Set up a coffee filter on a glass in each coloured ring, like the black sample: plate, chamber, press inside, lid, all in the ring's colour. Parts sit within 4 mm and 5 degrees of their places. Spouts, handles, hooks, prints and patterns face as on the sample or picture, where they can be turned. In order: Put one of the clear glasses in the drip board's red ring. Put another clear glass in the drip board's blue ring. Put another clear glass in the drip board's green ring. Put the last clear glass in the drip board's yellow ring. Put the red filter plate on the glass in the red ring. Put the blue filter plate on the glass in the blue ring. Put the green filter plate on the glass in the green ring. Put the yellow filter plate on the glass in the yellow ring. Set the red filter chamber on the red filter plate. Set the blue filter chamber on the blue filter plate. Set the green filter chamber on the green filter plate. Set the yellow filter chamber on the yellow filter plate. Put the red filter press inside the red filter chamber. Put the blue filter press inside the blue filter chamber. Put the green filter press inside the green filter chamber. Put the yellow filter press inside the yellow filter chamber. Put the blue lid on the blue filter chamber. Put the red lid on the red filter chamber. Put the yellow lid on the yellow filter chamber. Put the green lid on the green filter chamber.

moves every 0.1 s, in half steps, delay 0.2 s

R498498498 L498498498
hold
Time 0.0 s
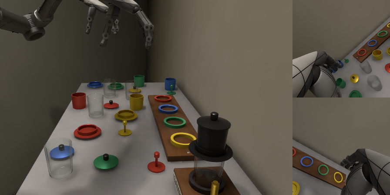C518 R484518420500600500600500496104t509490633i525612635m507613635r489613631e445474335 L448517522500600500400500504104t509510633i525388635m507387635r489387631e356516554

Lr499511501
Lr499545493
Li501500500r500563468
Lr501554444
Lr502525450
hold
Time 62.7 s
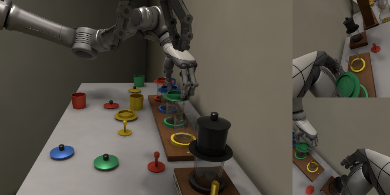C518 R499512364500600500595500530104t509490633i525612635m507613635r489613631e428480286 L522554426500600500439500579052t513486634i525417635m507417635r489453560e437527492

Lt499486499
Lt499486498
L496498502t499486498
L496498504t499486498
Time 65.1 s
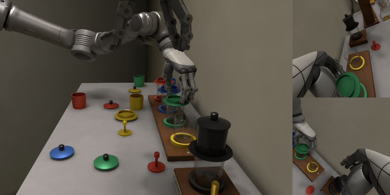C518 R499512364500600500595500530104t509490633i525612635m507613635r489613631e428480286 L522557426500600500438500579054t512487635i526417636m507416635r489453560e436529493

L496478502t500501500i500498500m500498500
L480464509t499504500i500495500m500495500
L455458520t499507500i500491500m500492500r500502505
L430464535i499491500m500491500r500501505
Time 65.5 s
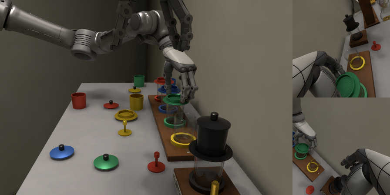C518 R500512364500600500595500530104t509490633i525612635m507613635r489613631e428480286 L522555427500600500438500579058t512488634i526414636m507414635r489453560e436528494

L410478546t500503500m500494500r500501506
L400498551r500501506
L398516551t500499500
L404536546500502502500r500502504
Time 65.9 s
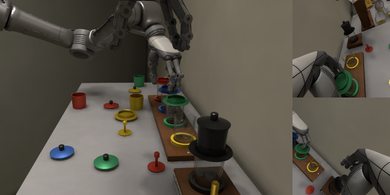C518 R499511364500600500595500530104t509490633i525612635m507613635r489613631e428480286 L506549435501600500438501578073t511494634i525405636m507405635r489455566e426531509

L412556542
L428574535
L447586526
L469580513
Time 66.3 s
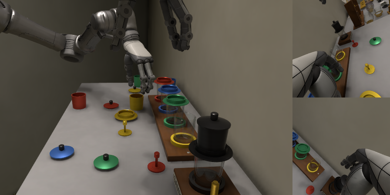C518 R499512364500600500595500530104t509490633i525612635m507613635r489613631e428480286 L487558444501600500438501579073t511493634i525405636m507405635r489457571e410539522

L486560505e474534493
L494536502
hold
hold
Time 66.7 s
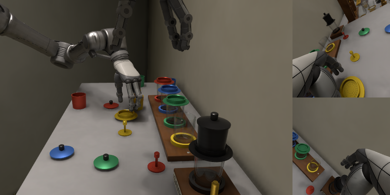C518 R500511364500600500595500530104t509490633i525612635m507613635r489613631e428480286 L481574447500600500439500579072t511493634i525405636m507405635r489457571e402546523

L498498498
hold
L498502500t500497500i500502500m500504500
L498510500t501496500i500503500m500505500
L498518500t501496500i500504500m500505500
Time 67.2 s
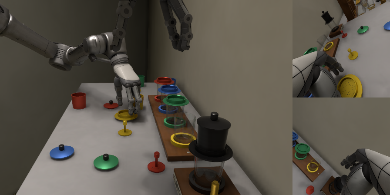C518 R499512364500600500595500530104t509490633i525612635m507613635r489613631e428480286 L481575447500600500439500579072t511493634i525405636m507405635r489457571e402546522

L498518498t501496500i500504500m500505500
L498512498t501496500i500504500m500505500
L498506498t501496500i500504500m500505500
L498504500t501496500i500504500m500505500
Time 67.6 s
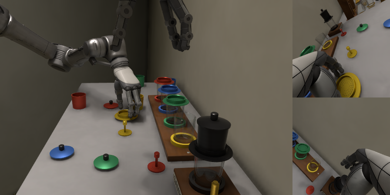C518 R499512364500600500595500530104t509490633i525612635m507613635r489613631e428480286 L481578447500600500439500579062t512488634i525409636m507411635r489457571e401548522

L498504500t501496500i500504500m500505500
Lt500501500i500505500m500501500
Li500505500
Lt500497500i500501500m500502500
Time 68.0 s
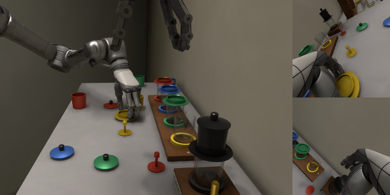C518 R499511364500600500595500530104t509490633i525612635m507613635r489613631e428480286 L481579447500600500439500579055t513486634i525414636m507415635r489457571e401548522

L498502500t501490499i500501499m500504499r500499498
Lt501485499i500503499m500506499r500500497
Lt501485498i500505499r500500497
Lt501485499i500506500m500507499r500500497
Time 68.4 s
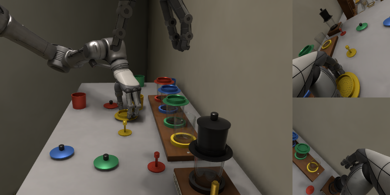C518 R499512364500600500595500530104t509490633i525612635m507613635r489613631e428480286 L481579447500600500439501579054t513486634i525415635m507416635r489456570e401548522

L498498500t501486499r500500497
L498492500t501486499r500500497
L500480498t501486498i499506499r500499497
L504462494t501486498r500499497
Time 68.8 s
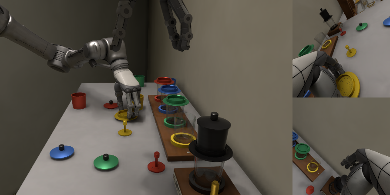C518 R499512364500600500595500530104t509490633i525612635m507613635r489613631e428480286 L481579447500600500439500579053t513485634i526416636m507416635r489456566e401548522

L511442483t501486498r500499497
L525428469t501486498r500499497
L538424454t501486498
L548428444t501486498r500499499
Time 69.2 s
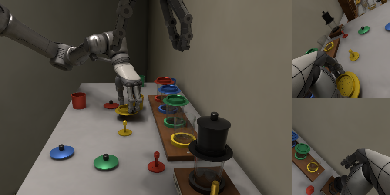C518 R499512364500600500595500530104t509490633i525612635m507613635r489613631e428480286 L483572446500600500439500579053t513485634i526416635m507416635r489455563e405545521

L553436436t501486498r500499499
L555442433t501486498
L557448431t501486498
L561454429t501486498
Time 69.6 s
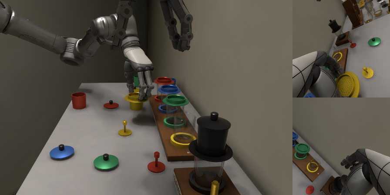C518 R500512364500600500595500530104t509490633i525612635m507613635r489613631e428480286 L494556432499600500439500579053t513485634i526416635m507416635r489454560e424536508

L563462427t501486498
L563470425t501486498
L565478423t501486498
L567490423t501486498
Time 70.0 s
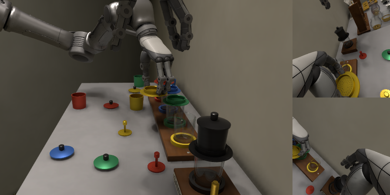C518 R499512364500600500595500530104t509490633i525612635m507613635r489613631e428480286 L508547417499600500439499579053t513485634i526416635m507416635r489454560e437528492

L559508431t501486499
L548528444t501486499
L532538463500500496500t501486498
L515538483t501486498
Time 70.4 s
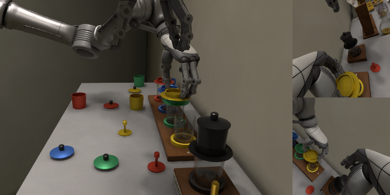C518 R500512364500600500595500530104t509490633i525612635m507613635r489613631e428480286 L521547401499600500439499579053t513485634i526416635m507416635r489454560e444522474

L504526498t501486498
L498512502t501486498
L498502502t501486498
Lt501486498
